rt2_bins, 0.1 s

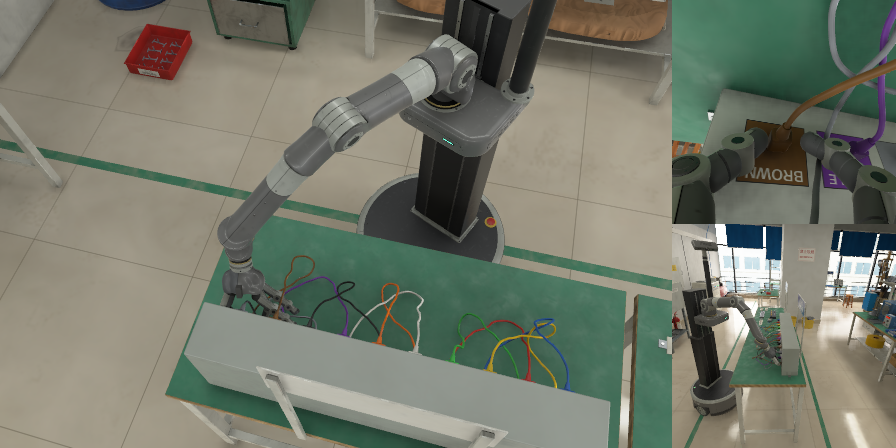R 836 -74 870, 41 35 -84, -63 78 2, 31, tips 0 -28 176, 30 125 157, 0 26 178, -30 124 157. Base. Camera 1091 554 2471, -35 -35 -87, -64 77 -5

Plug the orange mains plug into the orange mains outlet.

0 129 128 128 128 128 128 201 128 128 128 128 128 128 128 128 128 128 128 128 128 128 128
